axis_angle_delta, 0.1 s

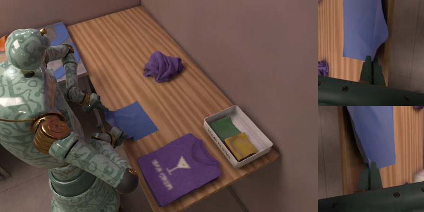R 336 -106 855, 64 33 -69, 68 18 71, 2. L 308 111 853, 64 -30 -70, -69 16 -70, 2. Base. Camera 191 -871 1984, 27 58 -77, 89 -45 -3

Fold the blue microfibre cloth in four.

right position: 1.0 0.0 0.9; rotation: -0.03 1.00 0.00 6.5; gripper: 0.0
left position: 1.0 0.0 1.0; rotation: 0.02 1.00 0.00 6.5; gripper: 0.0
base: 0.0 0.0 0.0
